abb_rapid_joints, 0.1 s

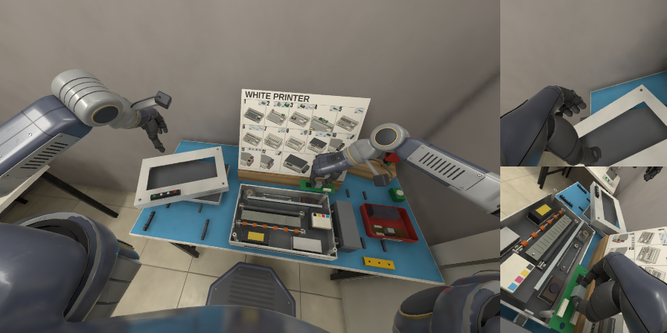R joints 58 87 -97 93 116 -64 -64, 441 -180 934, 2 -5 -100, -1 100 -5, 7, tips 16 31 124, 15 61 125, 7 45 63, -10 43 56, -22 42 51. L joints 81 91 -71 119 68 -84 59, 442 335 1072, 4 -4 -100, -92 -38 -2, 68, tips 15 -5 124, 21 -88 126, 3 -88 126, -12 -88 122, -27 -90 109. Torso joints 578. Base. Camera 106 11 1431, 59 9 -80, 15 -99 0
T_ROB_R: MoveAbsJ [58.0,86.5,-97.3,93.5,116.0,-64.1,-63.9], vmax, fine, tool0;
T_ROB_R: g_MoveTo 7.1;
T_ROB_R: Set_thumb [15.7,30.9,123.7];
T_ROB_R: Set_index [15.5,60.8,125.1];
T_ROB_R: Set_middle [6.9,45.2,63.0];
T_ROB_R: Set_ring [-10.4,43.1,55.6];
T_ROB_R: Set_little [-22.0,41.5,50.8];
T_ROB_L: MoveAbsJ [81.2,90.7,-71.0,118.5,67.9,-84.1,59.1], vmax, fine, tool0;
T_ROB_L: g_MoveTo 67.9;
T_ROB_L: Set_thumb [15.3,-4.9,124.2];
T_ROB_L: Set_index [21.0,-87.8,125.5];
T_ROB_L: Set_middle [3.5,-87.9,125.6];
T_ROB_L: Set_ring [-12.4,-88.5,121.8];
T_ROB_L: Set_little [-27.4,-90.2,108.9];
Set_torso [578.1];
Set_base [0.0,0.0,0.0];

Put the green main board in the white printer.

T_ROB_R: MoveAbsJ [52.0,87.2,-99.2,97.7,112.1,-57.8,-53.8], vmax, fine, tool0;
T_ROB_R: g_MoveTo 0.0;
T_ROB_R: Set_thumb [17.1,43.5,119.9];
T_ROB_R: Set_index [17.4,48.5,121.1];
T_ROB_R: Set_middle [6.9,44.7,63.2];
T_ROB_R: Set_ring [-10.2,42.6,55.7];
T_ROB_R: Set_little [-21.3,40.6,51.6];
T_ROB_L: MoveAbsJ [81.3,90.6,-71.2,118.6,67.8,-84.0,59.1], vmax, fine, tool0;
T_ROB_L: g_MoveTo 68.2;
T_ROB_L: Set_thumb [15.4,-4.5,124.2];
T_ROB_L: Set_index [21.0,-88.0,125.5];
T_ROB_L: Set_middle [3.5,-88.1,125.6];
T_ROB_L: Set_ring [-12.4,-88.6,121.8];
T_ROB_L: Set_little [-27.6,-91.1,108.9];
Set_base [-0.1,0.1,0.0];
